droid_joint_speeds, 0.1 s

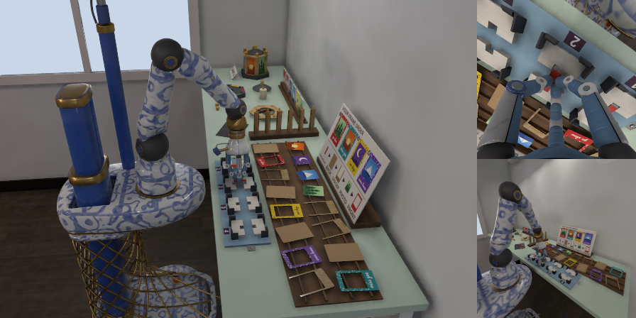R joints 51 14 65 136 -34 47 -51, 346 7 39, 1 -23 -97, -1 97 -23, 3, tips 0 -16 146, 7 2 146, -5 2 146. Torso joints 484. Base. Camera 208 -1267 895, 9 85 -52, 99 -11 0

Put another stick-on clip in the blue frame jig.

[0.41, 0.01, 0.10, 0.07, 0.31, -0.28, -0.49, 1.00, 0.000, 0.000, 0.000, 0.000, 0.000, 0.000, 0.000, 0.000, 0.000, 0.000, 0.000, 0.000, 0.00]
